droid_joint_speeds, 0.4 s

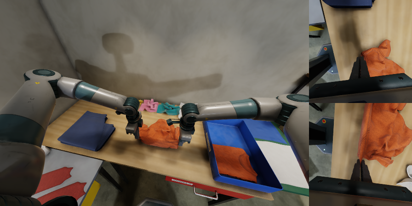R joints 87 29 -104 121 -101 78 4, 474 -88 90, 0 0 -100, 100 0 0, 5. L joints 94 40 -114 126 -101 71 -4, 474 182 90, 1 0 -100, 100 -1 1, 3. Torso joints 742. Base. Camera 140 14 676, 75 12 -65, 16 -99 0

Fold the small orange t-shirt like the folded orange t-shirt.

[-0.17, -0.02, -0.09, 0.17, -0.26, 0.00, 0.24, 0.97, -0.19, 0.00, -0.07, 0.17, -0.31, 0.00, 0.25, 0.96, 0.000, 0.000, 0.000, 0.000]
